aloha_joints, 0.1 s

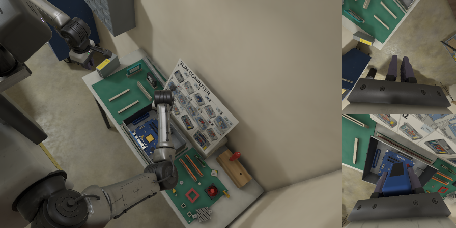R joints 46 13 -59 76 41 -86 -159, 567 -46 217, 13 7 -99, 49 -87 1, 42. L joints 119 52 -125 131 -84 70 6, 390 231 462, 0 0 -100, -91 -41 0, 12. Torso joints 604. Base. Camera 178 -395 1254, 35 27 -90, 72 -69 8
[2.079, 0.911, -2.183, 2.285, -1.461, 1.224, 0.111, 0.13, 0.799, 0.229, -1.035, 1.335, 0.715, -1.496, -2.782, 0.44, 0.604, 0.000, 0.000, 0.000]

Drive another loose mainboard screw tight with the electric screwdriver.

[2.078, 0.911, -2.183, 2.285, -1.461, 1.223, 0.111, 0.13, 0.833, 0.104, -1.057, 1.218, 0.682, -1.488, -2.719, 0.34, 0.605, 0.000, 0.000, 0.000]
